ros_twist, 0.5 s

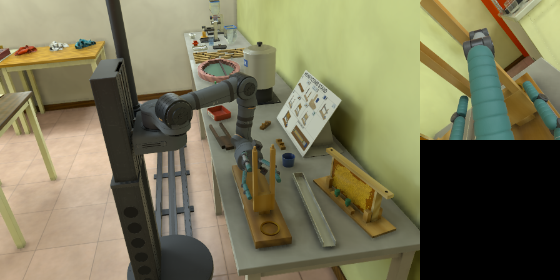R 383 -323 165, 1 -100 1, -100 -1 2, 117. Base. Camera 169 -1244 865, 6 87 -49, 99 -10 -7

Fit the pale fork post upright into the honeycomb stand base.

twist: {linear: {x: 0.001, y: 0.079, z: 0.039}, angular: {x: 0.10, y: -0.09, z: -0.10}}
gripper: {position: 0.117}
cmd_vel: {linear: {x: 0.000, y: 0.000}, angular: {z: 0.000}}
